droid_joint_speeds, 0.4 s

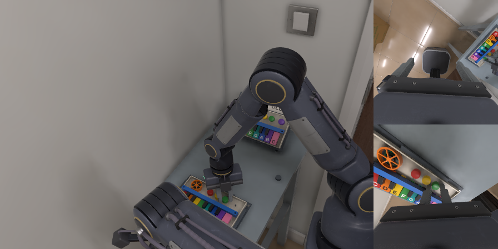R joints -13 37 -41 114 19 35 38, 384 -296 28, -4 13 -99, -97 -26 0, 22. L joints -30 29 3 86 -19 77 38, 444 38 264, 0 0 -100, 0 -100 0, 110. Torso joints 502. Base. Camera 324 285 901, 18 -71 -68, -98 -13 -12

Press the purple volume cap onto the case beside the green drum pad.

[-0.04, -0.04, -0.04, 0.00, -0.03, 0.04, 0.03, 0.69, 0.00, 0.00, 0.00, 0.00, 0.00, 0.00, 0.00, 0.00, 0.000, 0.000, 0.000, 0.000]
